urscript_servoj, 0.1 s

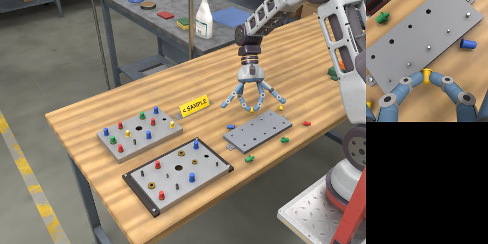R joints 8 33 105 14 76 -66, 709 3 59, -49 31 -81, 62 78 -8, 126, tips 18 -104 128, 18 101 131, -18 10 146, -18 -13 148. Torso joints 383. Camera 73 761 757, 64 -46 -62, -59 -80 -2
servoj([0.1365, 0.5775, 1.8332, 0.2497, 1.3182, -1.1470])
rq_move(0)
set_thumb([0.018, -0.104, 0.128])
set_index([0.018, 0.101, 0.131])
set_middle([-0.018, 0.010, 0.146])
set_ring([-0.018, -0.013, 0.148])
set_torso([0.383])

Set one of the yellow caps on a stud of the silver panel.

servoj([0.0981, 0.4831, 1.9082, 0.0336, 1.1613, -1.1239])
set_index([0.018, 0.104, 0.128])
set_middle([-0.018, 0.002, 0.144])
set_ring([-0.018, -0.005, 0.145])
